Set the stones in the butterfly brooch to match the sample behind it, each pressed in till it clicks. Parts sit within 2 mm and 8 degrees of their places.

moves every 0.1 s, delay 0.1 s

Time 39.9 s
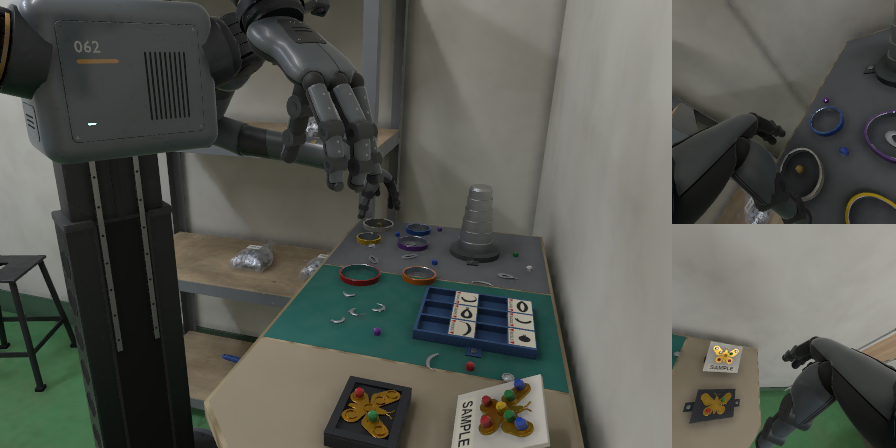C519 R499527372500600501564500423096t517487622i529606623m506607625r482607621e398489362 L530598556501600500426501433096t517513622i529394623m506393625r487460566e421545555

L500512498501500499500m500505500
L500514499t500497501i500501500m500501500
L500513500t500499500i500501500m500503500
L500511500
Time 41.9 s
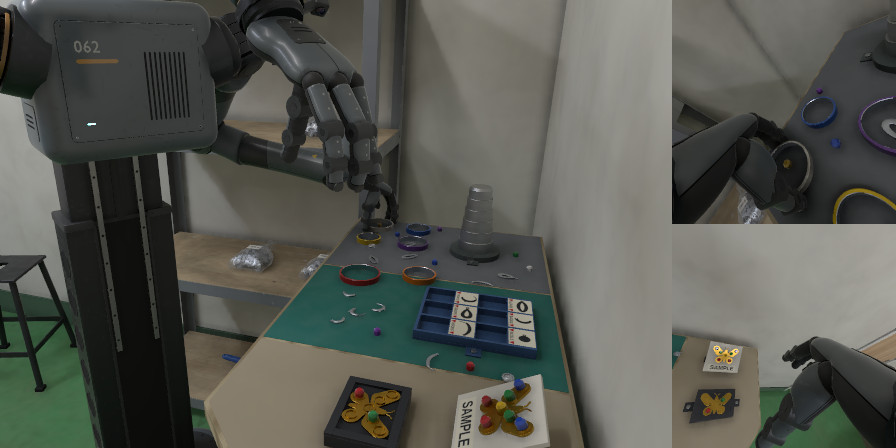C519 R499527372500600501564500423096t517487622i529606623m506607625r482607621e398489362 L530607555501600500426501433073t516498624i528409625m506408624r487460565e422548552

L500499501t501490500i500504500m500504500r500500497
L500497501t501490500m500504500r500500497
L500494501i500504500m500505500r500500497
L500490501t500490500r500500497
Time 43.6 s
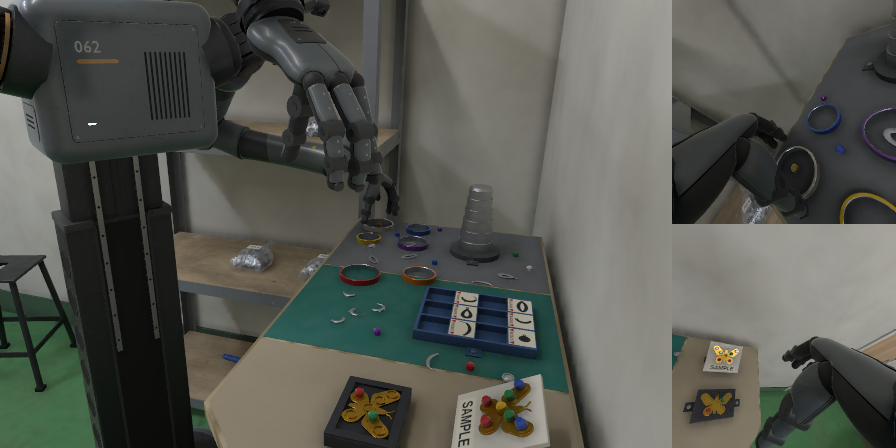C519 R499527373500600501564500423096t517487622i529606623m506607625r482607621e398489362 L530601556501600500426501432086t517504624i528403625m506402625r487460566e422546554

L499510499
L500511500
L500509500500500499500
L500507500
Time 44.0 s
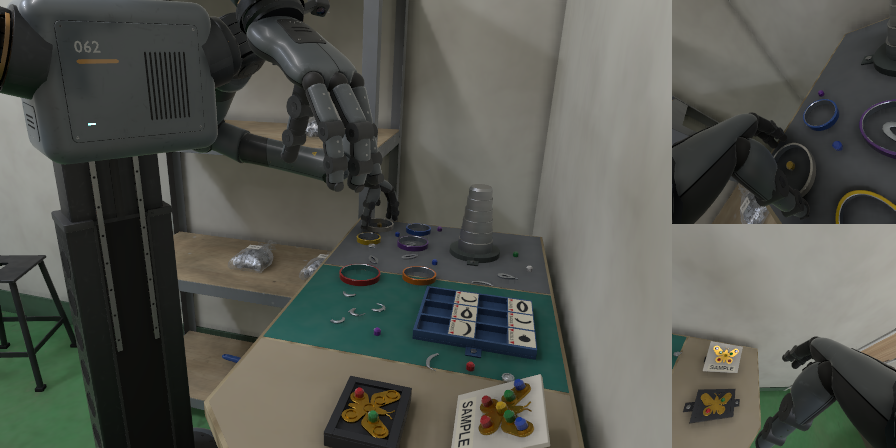C519 R499527372500600501564500423096t517487622i529606623m506607625r482607621e398489362 L530606556501600501426502433086t517505624i528403625m506402625r487460566e422548553

L500505500
hold
L499502500
hold
Lt500497500i500503500m500504500
Lt500492500i499509500m500510500
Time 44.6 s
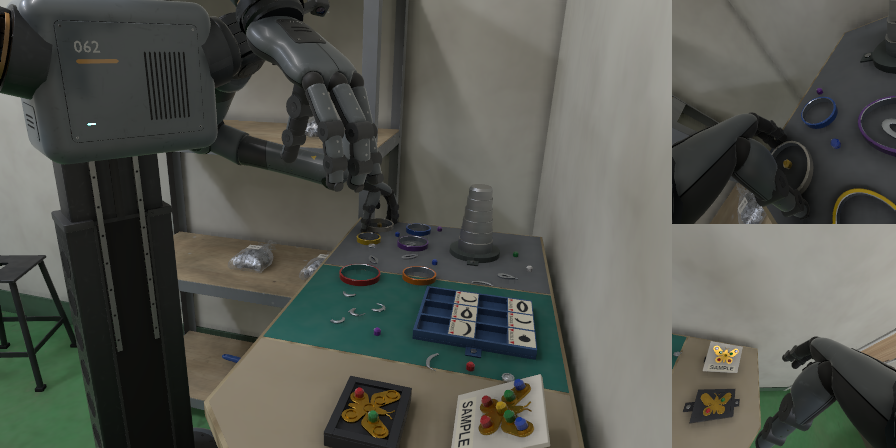C519 R499527372500600501564500423096t517487622i529606623m506607625r482607621e398489362 L530607556502600501426502433086t517504624i528403625m506402625r487460566e422548552

Lt500489500i499510500m500511500
Lt500495501i501500500m500501500
L500502501t501492501i500501500m500501500r500500498
Lt501489501i500502500m500502500r500500497
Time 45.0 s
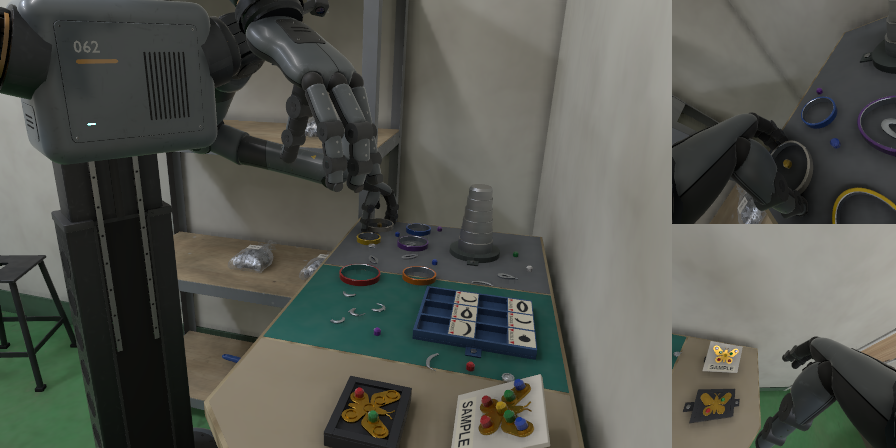C519 R499527372500600501564500423096t517487622i529606623m506607625r482607621e398489362 L530607555502600501426502433078t516502624i528408625m506408625r487460566e422548552

hold
Lt501488501i500504501m500505500r500500497
Lr500500497
Lt501489501
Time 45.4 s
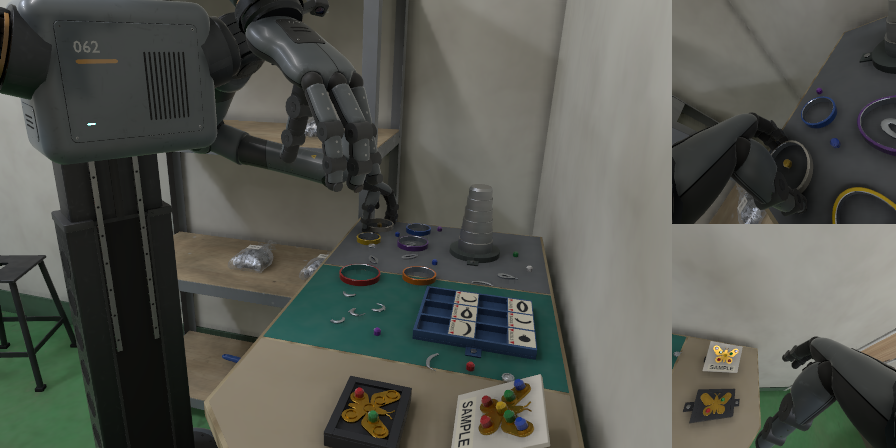C519 R499527372500600501564500423096t517487622i529606623m506607625r482607621e398489362 L530607555501600500426501433074t516499624i528409625m506408625r487460563e422548553

Li500504500r500500497
hold
Lr500499497
hold
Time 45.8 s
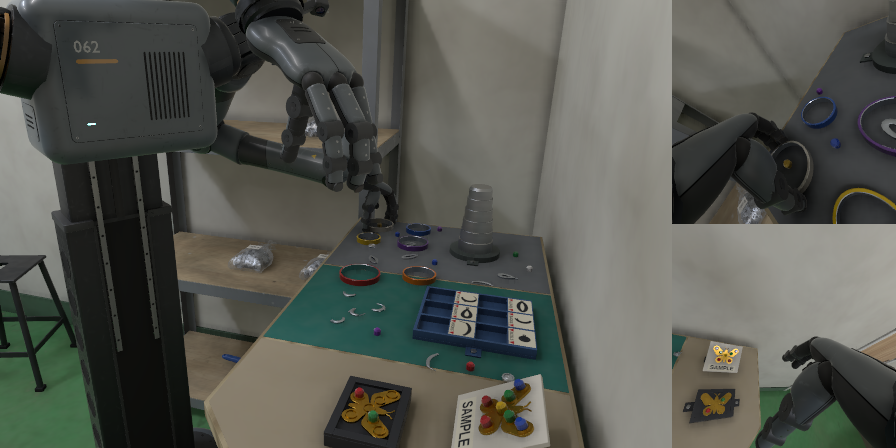C519 R499527372500600501564500423096t517487622i529606623m506607625r482607621e398489362 L530607556501600500426501433073t517499624i528410625m506409625r487460559e422548553

L500501501
L500500501r500499499
L500499500
L500497500
L500495500
L500492500
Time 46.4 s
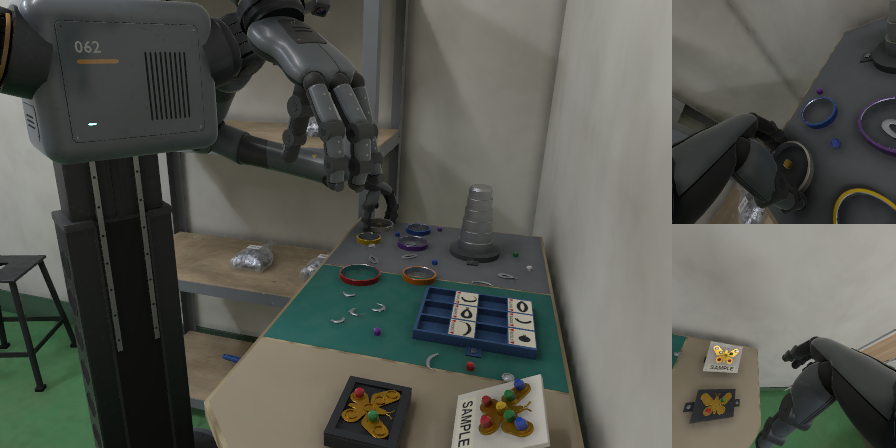C519 R499527373500600501564500423096t517487622i529606623m506607625r482607621e398489362 L530606556501600501426501433071t517497624i528410625m506409625r487458557e422548553

L500490500
L500491500t500491500i500504500m500504500r500499499
L500494501t500497500i500501500m500501500r500499500
L500495501t500497499i500503499m500503499r500500501
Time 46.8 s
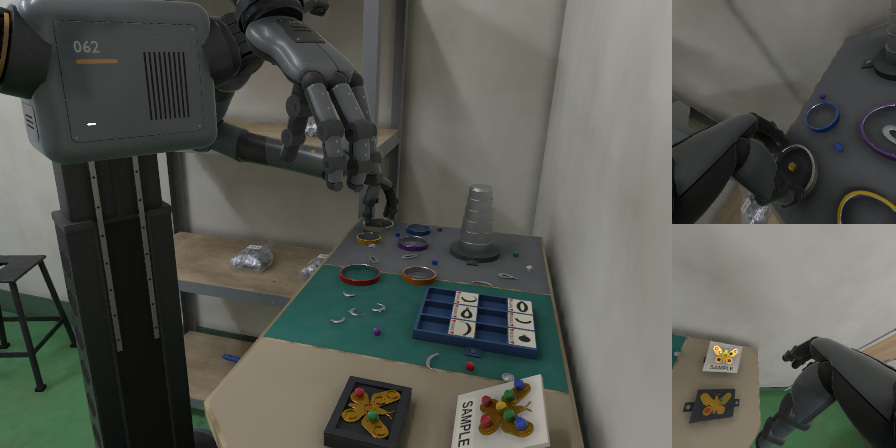C519 R499527372500600501564500423096t517487622i529606623m506607625r482607621e398489362 L530603556502600501426502433060t517489625i527413625m506413625r486457557e421547553

L500496500t500505499i500498500m500499500r500501504
Li500499500m500499500r500502510
Lr500503507
Lt500499500m500501500r500501506
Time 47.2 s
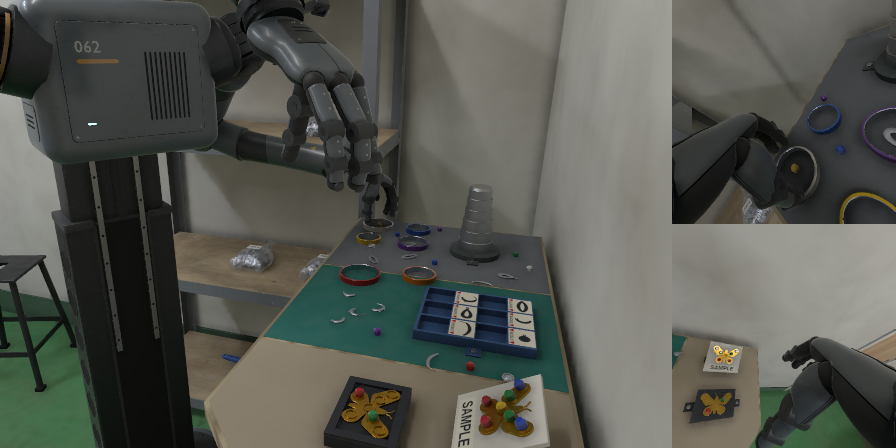C519 R499527372500600501564500423096t517487622i529606623m506607625r482607621e398489362 L530601556502600501426502432064t517493624i527413625m506413624r487460565e421547553

L501500500t500493500i500505500m500507500r500500502
L503500500500500501500t500488500i499510500m500512500
Lt500489500i499510500m500512500
Lt500490500i499511500m500512500
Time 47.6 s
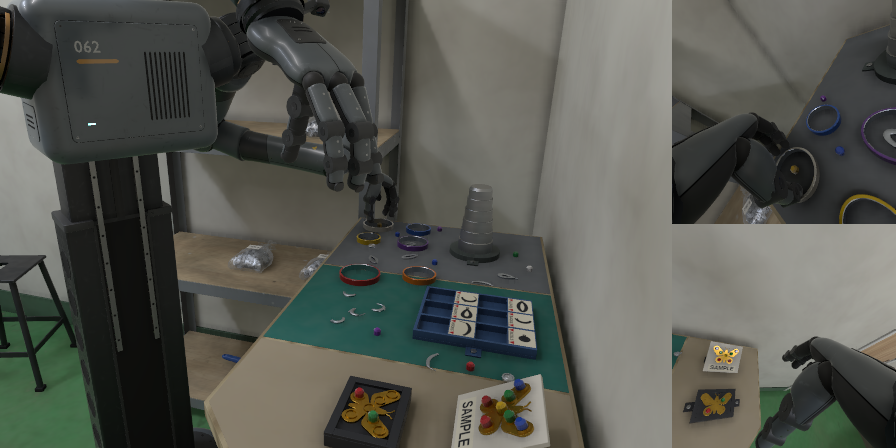C519 R499527373500600501564500423096t517487622i529606623m506607625r482607621e398489362 L531601556501600501426502433048t517485624i527420625m506421625r487460567e422547554

Lt500491500i499513500m500512500
Lt500491500i499512500m500505500
Lt500492500m500505500
Lt500496500m500503500
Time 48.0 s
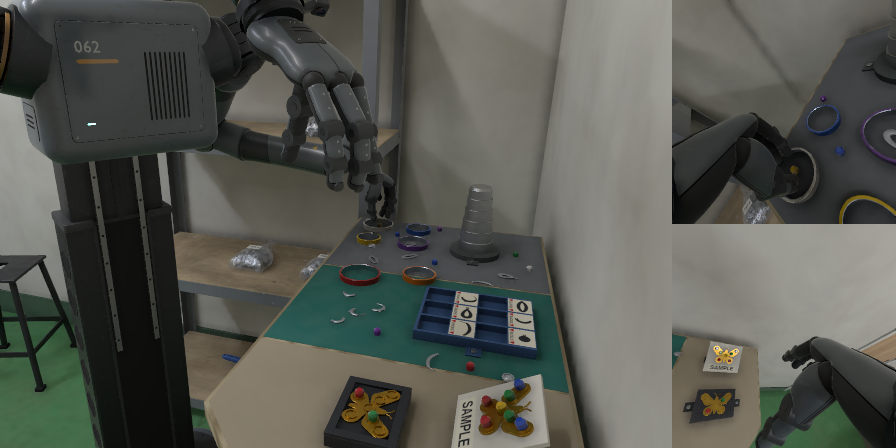C519 R499527372500600501564500423096t517487622i529606623m506607625r482607621e398489362 L531601556501600501426501433024t517474624i525434625m506433625r487460567e422547554

Lt500500499i500503499m500501499
L500501500t499500500m500501500
L500502500t500499500
L500504500t500495499i500503500m500503500r500500499
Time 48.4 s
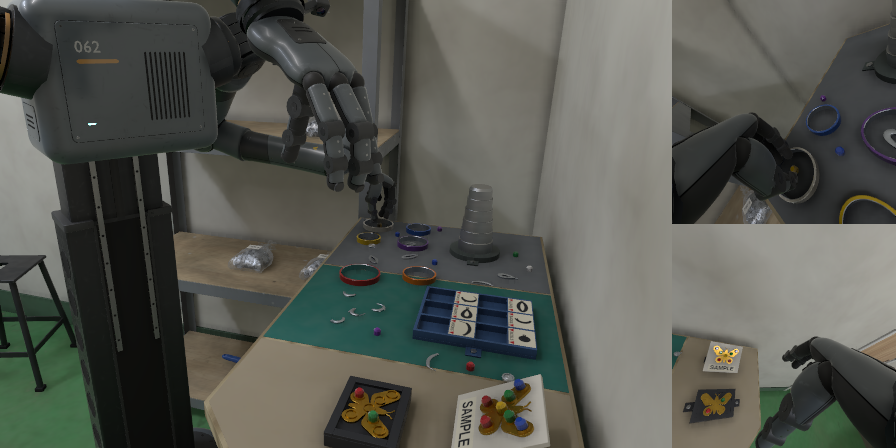C519 R499527372500600501564500423096t517487622i529606623m506607625r482607621e398489362 L531602556501600501426501433019t517472624i525438624m506435624r487460567e422547554

L500506500t501491498i500504499m500504499r500500497
L500507500t500500501i500499500m500501500r500500499
L500507500t500501500i500499500r500500501
L499507500t500498500i500501500m500502500r500500501
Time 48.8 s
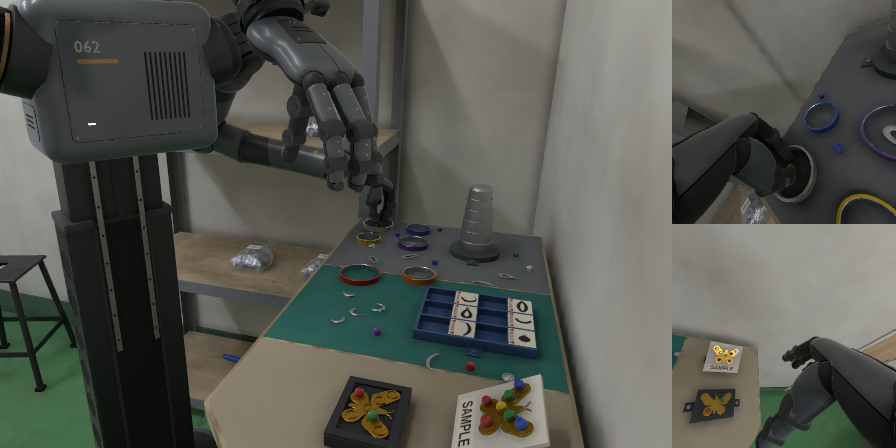C519 R499527372500600501564500423096t517487622i529606623m506607625r482607621e398489362 L531604556501600501426501433013t517468623i525439624m506438624r487460565e422548553

L499506500t499500500i500499500m500501500r500500501
L500504500t500501500
L501503500i500498501
Lm500499501
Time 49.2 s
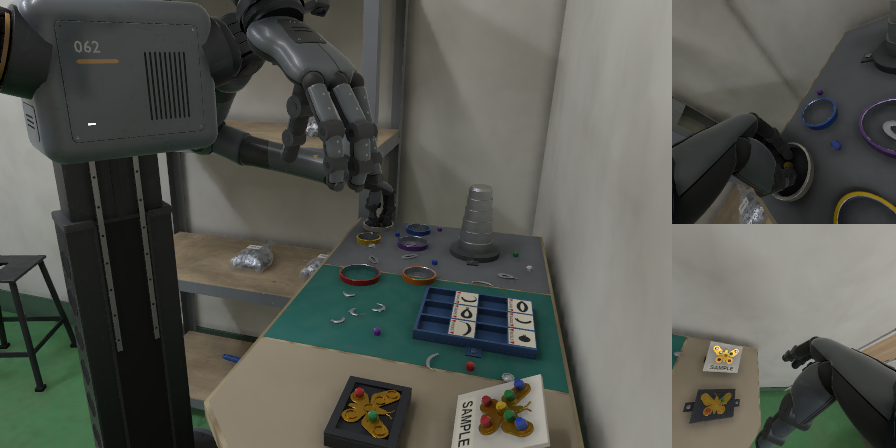C519 R499527372500600501564500423096t517487622i529606623m506607625r482607621e398489362 L531606556501600501426502433013t517468623i525438625m506439624r487460566e423549552

Lm500498501
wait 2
L500502499503500502500m500497501
L500503498506500504500t500499501i500504500m500501501
Lt500497500i499506499m500504500
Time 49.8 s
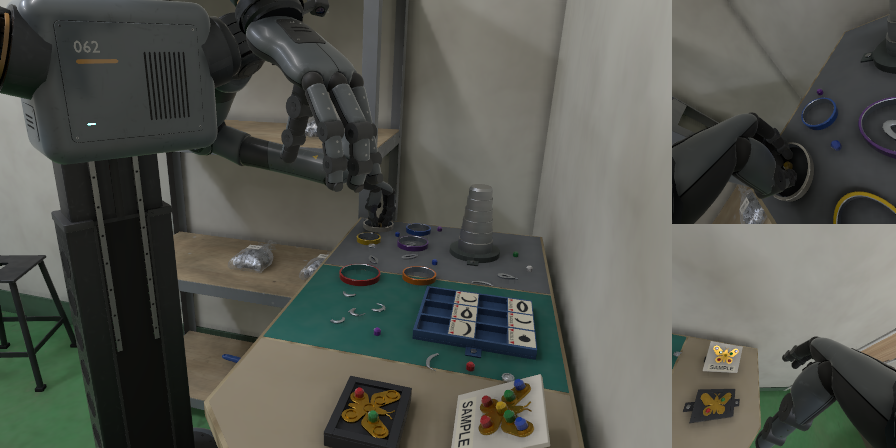C519 R499527372500600501564500423096t517487622i529606623m506607625r482607621e398489362 L531606555500600505426503433014t517468623i525438625m506438625r487460566e424550552

Lt500496501i499507500m500506500
L500503501t500496500i499506499m500506499
Lt500495500i500505500m500506500
Lt500497500m500503500
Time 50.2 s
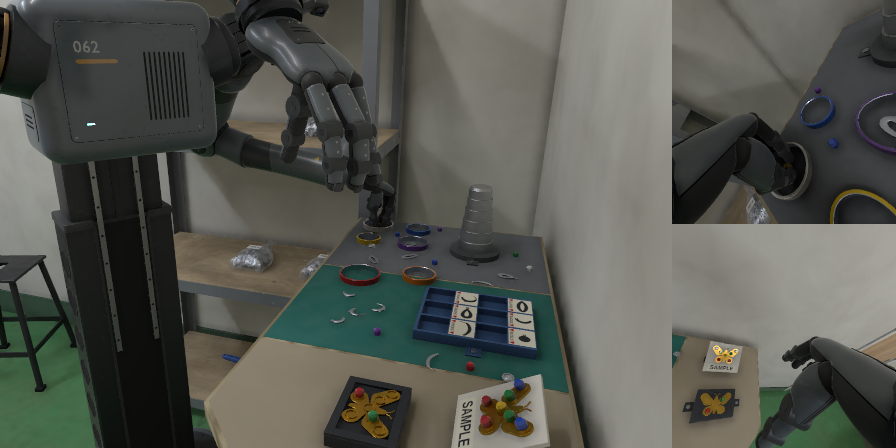C519 R499527372500600501564500423096t517487622i529606623m506607625r482607621e398489362 L530606555498600507426503433006t517466624i524444625m506444625r487460566e424550552

Lt501494498i500502499m500501499r500500499
Li500501499r500500497
L500504501501500500500
Lr500500497
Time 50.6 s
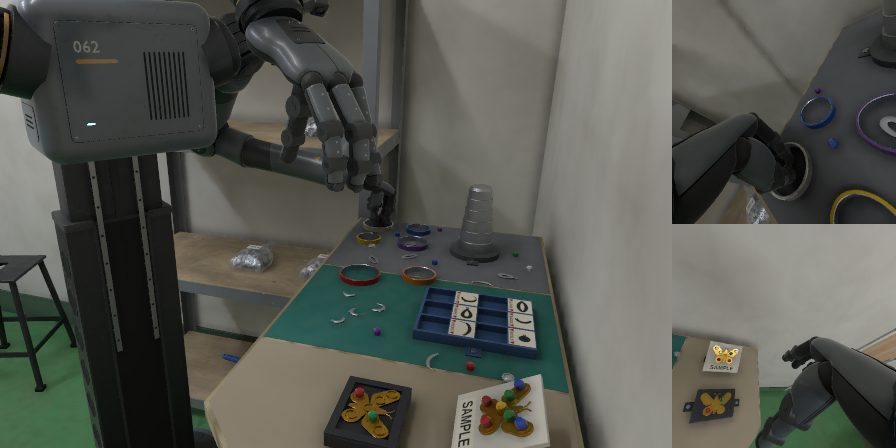C519 R499527372500600501564500423096t517487622i529606623m506607625r482607621e398489362 L531606555498600507426503433004t516466624i524446625m506445625r487460565e425550553

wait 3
Lr500499499
hold
hold
L501502502
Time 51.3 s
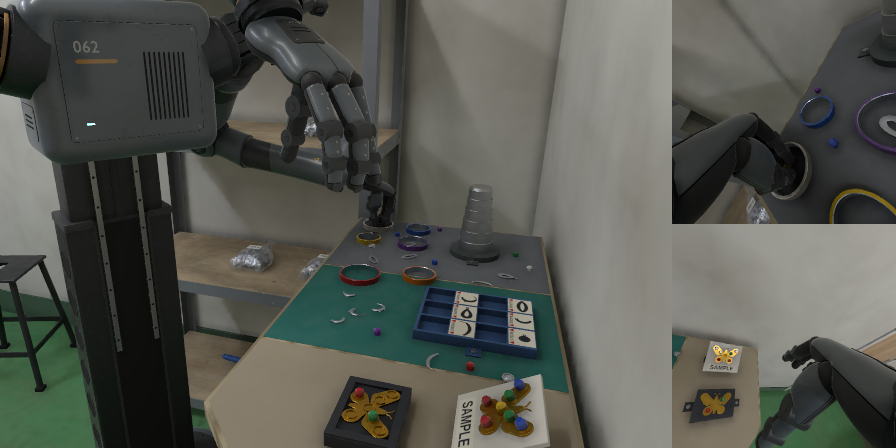C519 R499527372500600501564500423096t517487622i529606623m506607625r482607621e398489362 L530606555498600507426503433004t516466624i524446625m506445624r487459562e425550552

L501500502t501495499
L501498502
L500497501
L499497500r500500501
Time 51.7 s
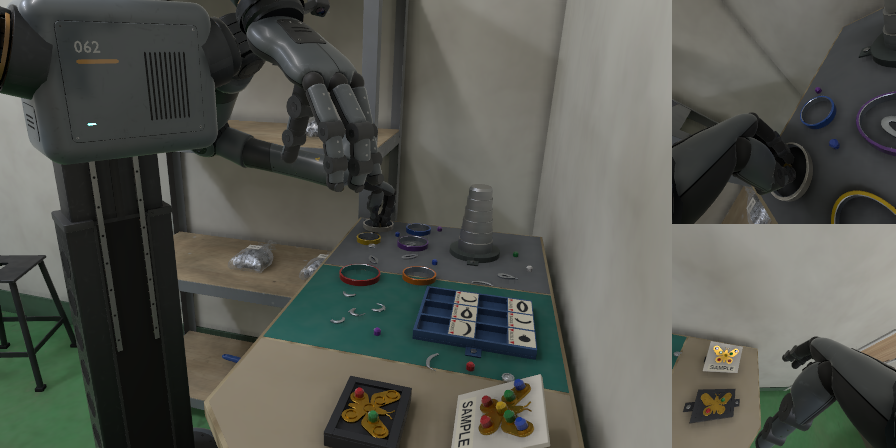C519 R499527373500600501564500423096t517487622i529606623m506607625r482607621e398489362 L531606556498600507426503433004t517465624i524445625m506445624r487459561e424550553

L499497500t500497499
hold
hold
hold
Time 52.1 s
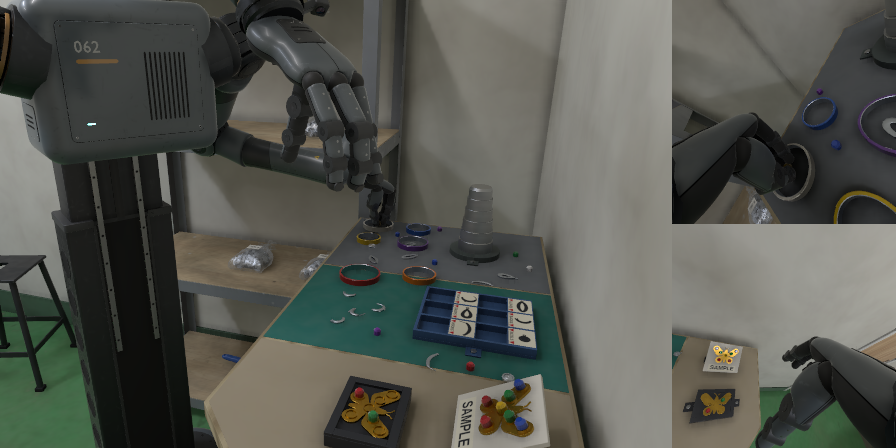C519 R499527372500600501564500423096t517487622i529606623m506607625r482607621e398489362 L531605556498600508426504433004t517465623i524445625m506445624r487459562e424550553

L500498500
L500495500
L500493499
L501492497
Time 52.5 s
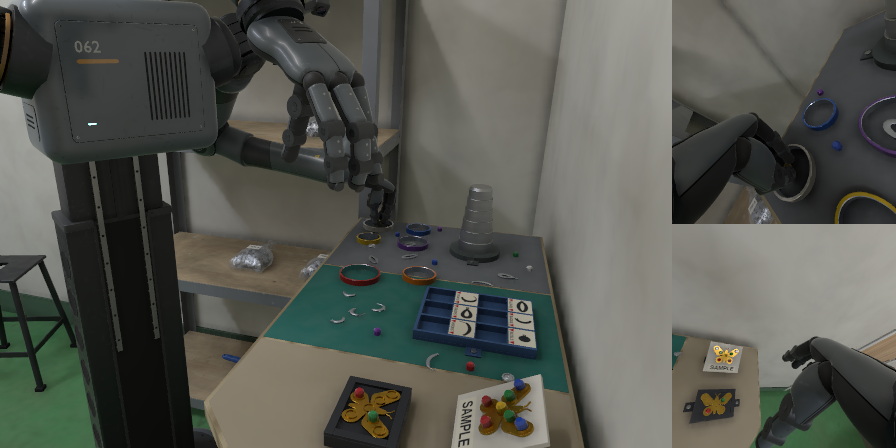C519 R499527373500600501564500423096t517487622i529606623m506607625r482607621e398489362 L531604556498600508426504433004t517465623i524445625m506445624r487459562e424549553

L505493492500501500500e507500504
L510495485500502500500
L517498476500504500500
L524499470500507500500
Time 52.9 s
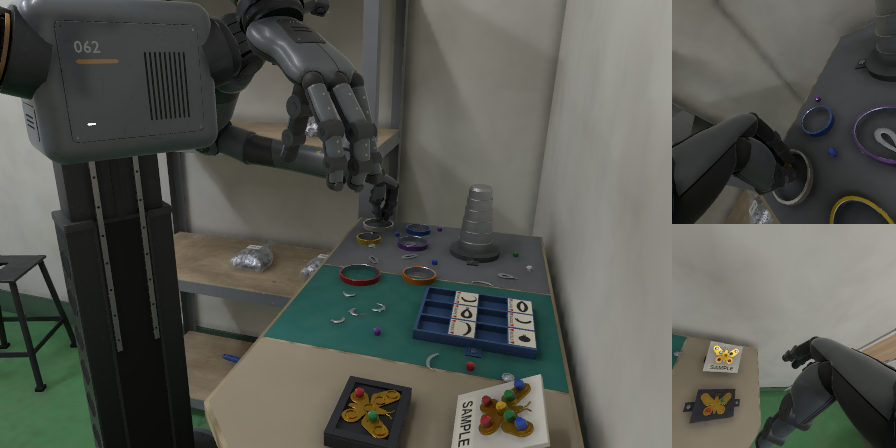C519 R499527373500600501564500423096t517487622i529606623m506607625r482607621e398489362 L533601552498600508425504434004t517465623i524445625m506445624r487459562e427550554

L531500469500512501500
L537500472499516500500e535505508
L540500480499517500500e535500510
L540500489500518500500e534497510
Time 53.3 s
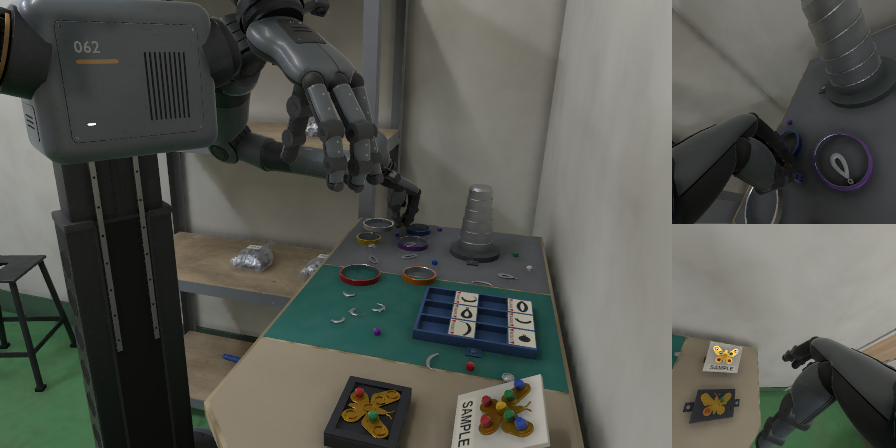C519 R499527372500600501564500423096t517487622i529606623m506607625r482607621e398489362 L547601538499600508414503450004t517465623i524445625m506445624r487459562e444554556

L540500496500518500500e532494511
L540499500499518499500
L542499505499518499500
L543500509500517500500
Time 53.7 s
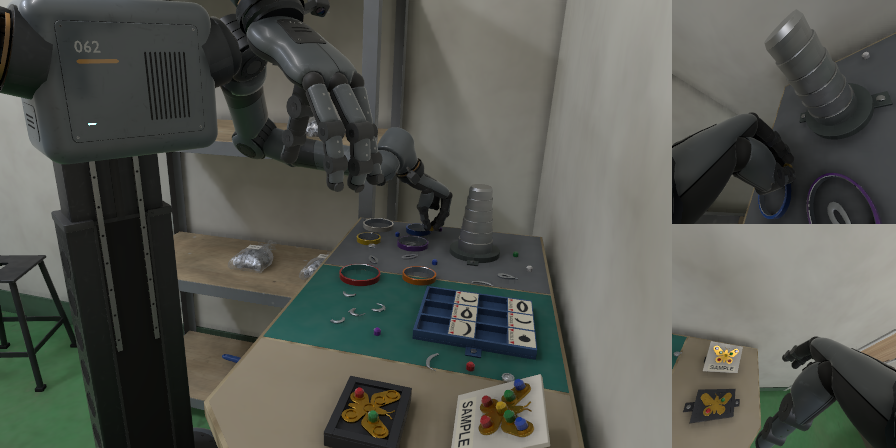C519 R499527373500600501564500423096t517487622i529606623m506607625r482607621e398489362 L563601536501600508404503471004t517465623i524445625m506445624r487459562e454552559

L543500512500514500500
L541500513499511499500
L534501513499508499500
L526504510
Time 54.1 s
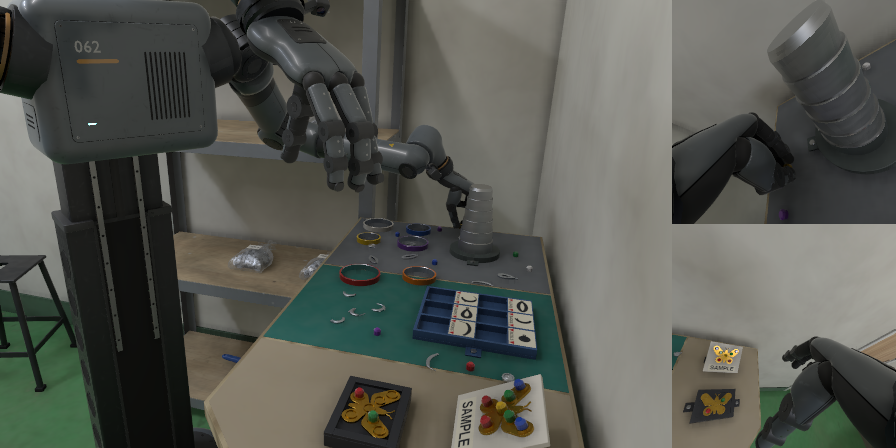C519 R499527373500600501564500423096t517487622i529606623m506607625r482607621e398489362 L581601540502600507400502492004t517465623i524445625m506445624r487459562e469547561

L515507506500501499500
L507508503
L502508502
L500508501500500500500
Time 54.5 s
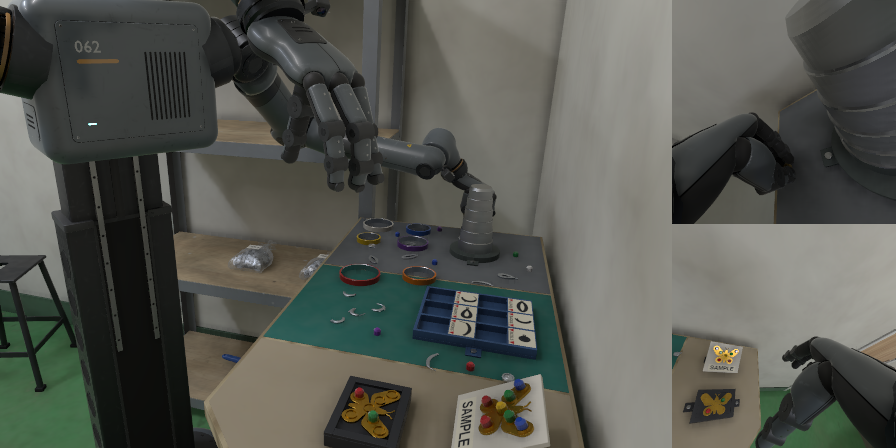C519 R499527372500600501564500423096t517487622i529606623m506607625r482607621e398489362 L589604543503600507400503496004t517465623i524445625m506445624r487459562e476547559

L500506500
L500504500
hold
L499502500
